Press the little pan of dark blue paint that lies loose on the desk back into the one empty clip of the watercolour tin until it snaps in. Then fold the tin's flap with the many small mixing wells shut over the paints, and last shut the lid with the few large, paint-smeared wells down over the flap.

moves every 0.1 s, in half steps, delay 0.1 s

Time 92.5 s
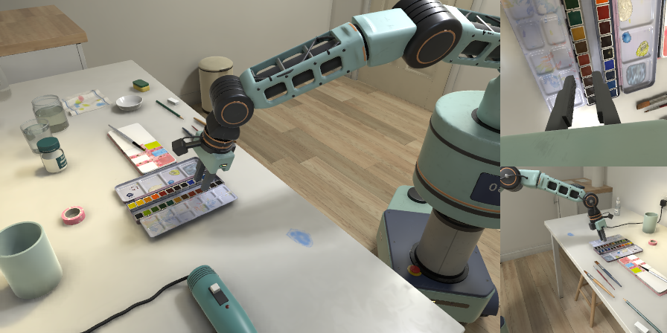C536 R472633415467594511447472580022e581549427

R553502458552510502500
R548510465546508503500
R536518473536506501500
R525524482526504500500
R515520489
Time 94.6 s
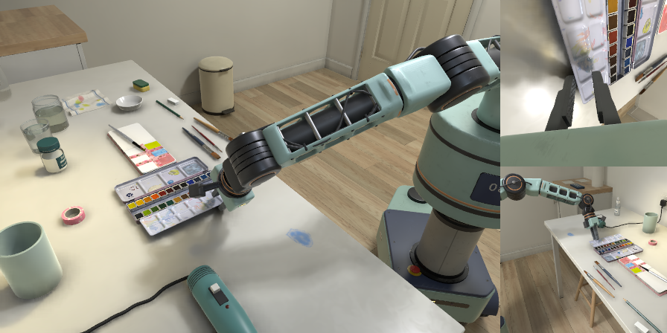C536 R482637409467582547453443567022e587562410

R495458518488498495500
R492456525479498493500
R490458531473496492500e493436537
R486464535465494490500
R487472537459494487500
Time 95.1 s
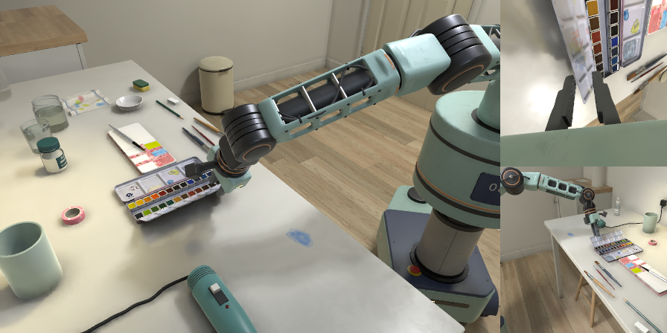C536 R480630413469586540451449571022e587554414

R487478537453494485500
R487482537449494484500
R486488533447496484500
R488492529447496484500
R492496523445498484500
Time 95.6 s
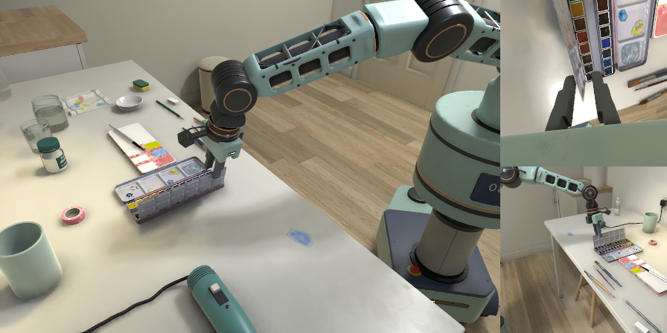C536 R478626419477596513444476580022e582544429

R495500516445498484500
R497500512445500486500
R497502510447500488500
R497506514449502490500
R495510518453504491500
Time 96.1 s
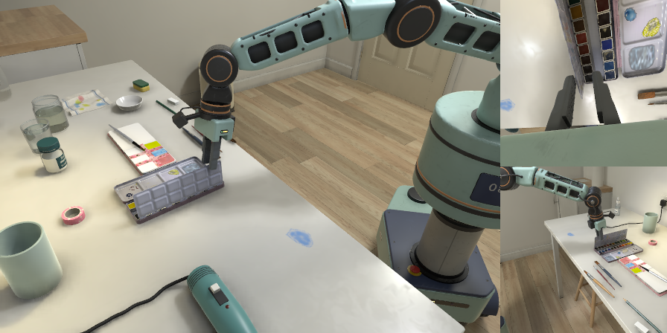C536 R477626422487597479443510582022e576545447

R494514525455506493500
R492518527458506495500
R490524529464506499500
R490530529468506500500
R490530523478506502500
